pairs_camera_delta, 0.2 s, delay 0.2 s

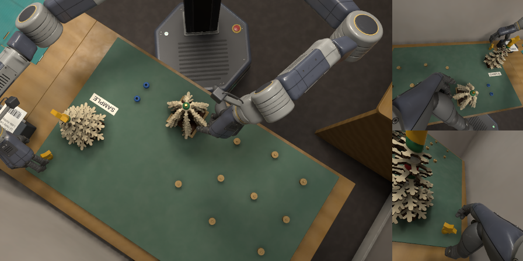R -491 66 1073, 0 12 99, 64 76 -10, 76, tips 15 1 124, 24 90 125, 6 94 125, -10 40 66, -21 39 60. L 30 -54 915, -34 -44 83, 36 -88 -32, 72, tips 15 13 123, 15 -106 124, 6 -44 74, -10 -40 67, -21 -39 59. Base. Camera 1173, 0 -12 -99

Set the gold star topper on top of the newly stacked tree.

R: position x=+5 y=+6 z=+7 rotation rx=+0.1 ry=+0.1 rz=+0.5 grip=-37 thumb thumb_x=+0 thumb_y=+20 thumb_z=+0 index index_x=+0 index_y=-21 index_z=+0 middle middle_x=+0 middle_y=-20 middle_z=+0 ring ring_x=+0 ring_y=+0 ring_z=-1 little little_x=+0 little_y=+0 little_z=+0 | L: grip=-1 thumb thumb_x=+0 thumb_y=+0 thumb_z=+0 index index_x=+0 index_y=+1 index_z=+0 middle middle_x=+0 middle_y=+0 middle_z=+0 ring ring_x=+0 ring_y=+0 ring_z=+0 little little_x=+0 little_y=+0 little_z=+0 | base forward=+0 left=+0 turn_left=+0.0
